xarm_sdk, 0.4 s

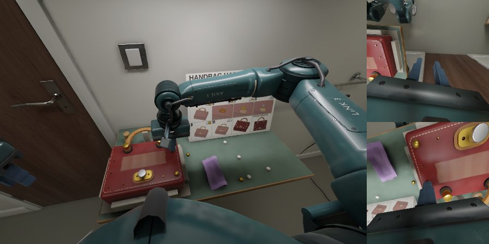R 383 -23 109, 0 1 -100, -1 100 1, 0. L 305 350 173, 1 1 -100, 16 99 1, 30. Base. Head -10 43. Camera 109 -15 484, 72 -13 -68, -18 -98 0
right.set_servo_cartesian([383.0, -23.4, 109.4, 179.6, 0.3, -179.5])
right.set_gripper_position(0)
left.set_servo_cartesian([305.1, 349.8, 173.4, 179.5, 0.2, 170.7])
left.set_gripper_position(232)
base.move(0.0, 0.0, 0.0)
head.move(-10.1, 43.0)

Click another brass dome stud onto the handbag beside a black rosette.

right.set_servo_cartesian([383.0, -23.8, 106.3, 180.0, -0.2, -179.5])
right.set_gripper_position(3)
left.set_servo_cartesian([306.4, 349.8, 172.6, 179.5, 0.1, 170.7])
base.move(-0.1, 0.0, 0.0)
